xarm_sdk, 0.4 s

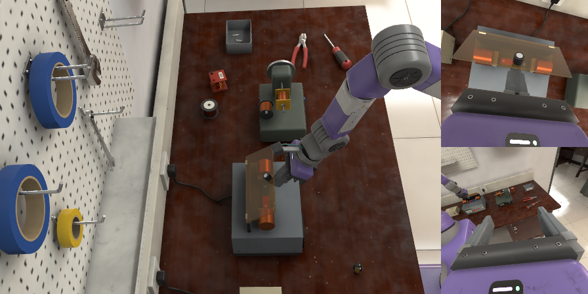R 405 -98 482, 20 92 -33, 98 -20 2, 94. L 19 644 192, 0 54 -84, 100 0 0, 0. Camera -809 678 1408, 61 8 -79, 2 -100 -8
right.set_servo_cartesian([404.7, -97.6, 481.5, 177.2, -70.6, 80.8])
right.set_gripper_position(850)
left.set_servo_cartesian([18.8, 644.0, 191.6, -180.0, -32.7, 90.0])
left.set_gripper_position(0)

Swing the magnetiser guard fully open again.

right.set_servo_cartesian([404.7, -97.2, 481.5, 177.2, -70.5, 80.8])
left.set_servo_cartesian([18.5, 693.6, 226.0, -180.0, -26.5, 90.1])
